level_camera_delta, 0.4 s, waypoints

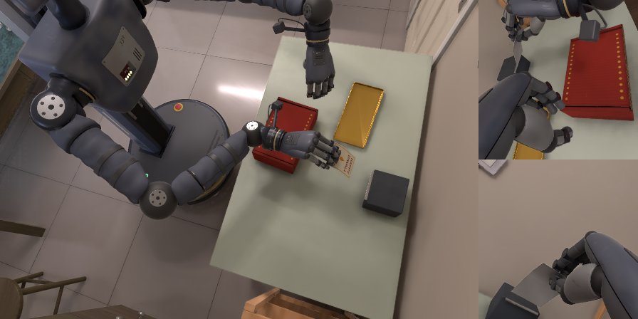R 114 824 305, 80 50 -33, 46 -87 -19, 0, tips 15 43 122, 21 52 125, 4 53 125, -12 49 121, -28 50 110. L 70 858 533, -7 100 0, -8 0 100, 27, tips 15 -25 125, 21 -68 125, 4 -68 125, -12 -68 121, -28 -71 109. Base. Camera 989, -15 93 34, 99 16 0

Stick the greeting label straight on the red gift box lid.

R425501571498505501500t501512495i499488495m501496498r500500500l500500500 L500500500500500500501t500501499i500500500m500500500r500500500l500500500 B500500500
